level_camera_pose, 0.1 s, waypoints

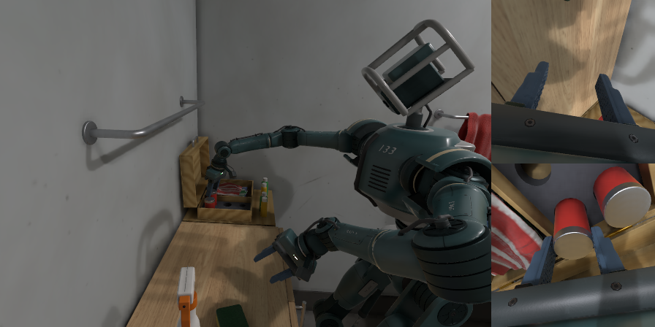R -134 504 1169, -23 97 10, -41 0 -91, 43. L 72 485 630, -66 69 29, -63 -72 28, 58. Base. Camera 585, 1 30 95, 100 -3 0
R467626542477597510459500409043 L518621408434569529437428528058 B500500500

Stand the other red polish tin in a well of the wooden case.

R467627542477597511458500409040
